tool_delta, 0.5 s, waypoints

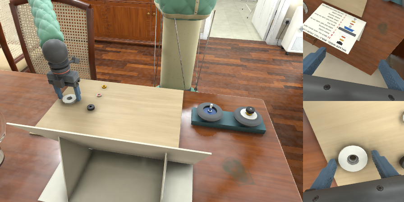R -343 548 683, 0 100 0, 98 0 -18, 74. L 232 66 465, -35 90 -27, 94 33 -12, 110. Camera 578, 1 64 77, 100 -1 0

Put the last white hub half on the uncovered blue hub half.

R500501499500500500478 L500500500
